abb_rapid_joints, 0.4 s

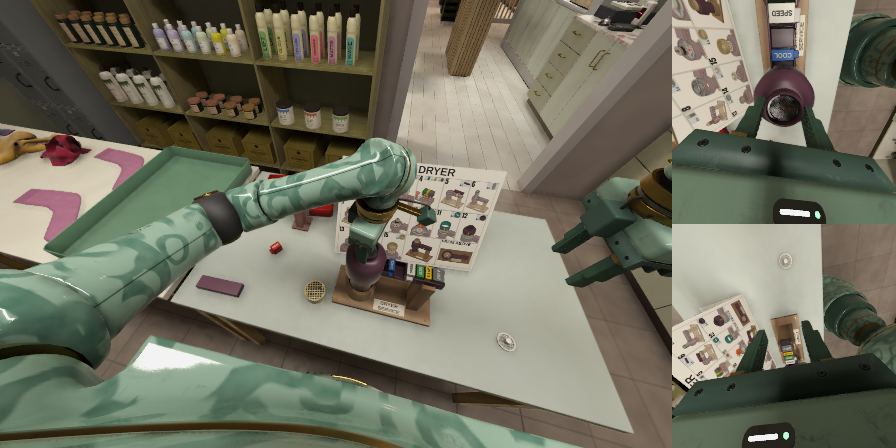R joints 103 71 -89 127 138 -117 7, 357 -303 335, -1 1 -100, -100 2 1, 48. L joints 63 10 -66 103 120 -146 -147, 388 1 228, 0 -1 -100, -95 30 0, 51. Torso joints 392. Base. Head 12 52. Camera 122 15 642, 60 13 -79, 21 -98 0
T_ROB_R: MoveAbsJ [103.4,71.1,-89.3,127.0,138.0,-117.2,6.7], vmax, fine, tool0;
T_ROB_R: g_MoveTo 48.2;
T_ROB_L: MoveAbsJ [63.2,9.7,-65.9,103.3,120.5,-146.1,-147.4], vmax, fine, tool0;
T_ROB_L: g_MoveTo 50.6;
Set_torso [392.0];
Set_base [0.0,0.0,0.0];
Set_head [12.0,52.1];

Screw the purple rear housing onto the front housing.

T_ROB_L: MoveAbsJ [62.5,9.7,-65.4,103.9,119.6,-146.3,-148.4], vmax, fine, tool0;
T_ROB_L: g_MoveTo 69.6;
Set_head [11.9,52.0];
